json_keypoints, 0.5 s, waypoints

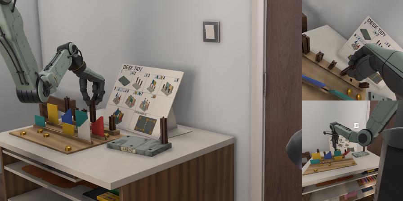R 312 616 135, 0 0 -100, 76 65 0, 14, tips 20 39 148, 31 73 150, 8 72 150, -14 49 72. Base. Camera 451 -1491 581, 6 98 -21, 100 -6 -4
{"arm": {"points": [311.5, 616.0, 254.9, 298.7, 604.8, 134.9, 324.6, 627.3, 134.9], "thumb": [19.7, 39.2, 148.5], "index": [30.9, 72.7, 149.8], "middle": [8.3, 72.4, 149.9], "ring": [-13.6, 49.0, 72.1]}, "base": [0.0, 0.0, 0.000]}

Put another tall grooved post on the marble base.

{"arm": {"points": [349.1, 597.1, 305.4, 341.7, 590.0, 185.5, 356.6, 603.4, 185.4], "thumb": [20.7, 51.7, 144.4], "index": [30.0, 66.2, 147.8], "middle": [7.3, 66.4, 147.0], "ring": [-13.6, 50.7, 68.0]}, "base": [-0.2, 0.0, 0.000]}
